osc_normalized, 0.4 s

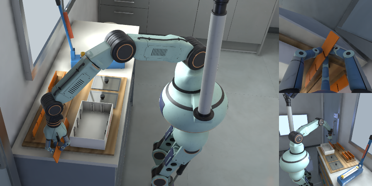R 550 332 50, 1 1 -100, 100 -3 1, 18, tips 0 -18 145, 15 8 145, -14 8 145. Base. Camera 200 1283 1184, 1 -77 -64, -100 -7 7

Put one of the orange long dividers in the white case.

[-0.003, -0.109, 0.053, -0.001, -0.032, 0.000, 0.88, 0.000, 0.008, -0.001, -0.007, -0.002, 0.001, 0.008, 0.000, 0.001, 0.000, 0.000, 0.000]
